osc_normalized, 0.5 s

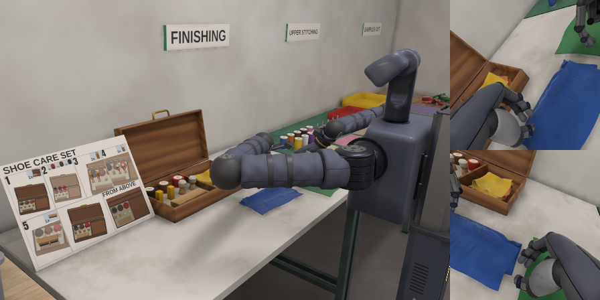R 421 -143 73, -8 32 -94, 100 -2 -9, 18, tips 15 30 125, 23 64 125, 6 64 125, -10 41 66, -21 39 59. L 477 71 77, -6 -6 -100, -84 54 1, 8, tips 15 -34 124, 24 -57 125, 6 -56 125, -10 -40 66, -21 -39 60. Base. Camera -308 1199 680, 61 -72 -33, -76 -65 3

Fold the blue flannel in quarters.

[-0.012, 0.028, -0.024, 0.109, 0.057, -0.009, 0.62, 0.000, 0.000, 0.000, 0.000, 0.000, 0.000, 0.000, 0.000, 0.000, 0.000, 0.000, 0.000, 0.000, 0.000, 0.000, -0.154, -0.176, 0.023, -0.054, -0.199, -0.478, 1.00, 0.003, -0.015, -0.001, -0.001, 0.008, -0.001, 0.000, 0.008, -0.001, 0.000, 0.002, 0.011, -0.002, -0.007, 0.000, 0.000, 0.000, 0.000]
